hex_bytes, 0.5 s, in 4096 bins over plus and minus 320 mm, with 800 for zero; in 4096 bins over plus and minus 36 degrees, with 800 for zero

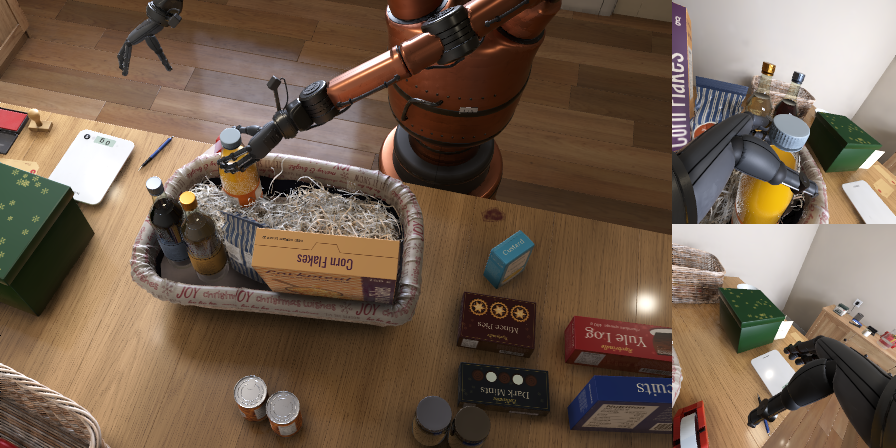R -456 1155 1148, 4 90 -43, -99 0 -11, 81, tips 13 -10 103, 18 89 104, 3 90 105, -11 90 102. L -254 1180 944, -89 40 22, 24 -2 97, 81, tips 13 6 105, 17 -88 104, 4 -89 105, -10 -90 102. Camera 1510, -2 85 53, 100 2 0

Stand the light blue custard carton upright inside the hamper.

80080080080080080000080080080080080080080080080080080080082580D68A82D7CC7CA0798008008008008008008008008008008177FF
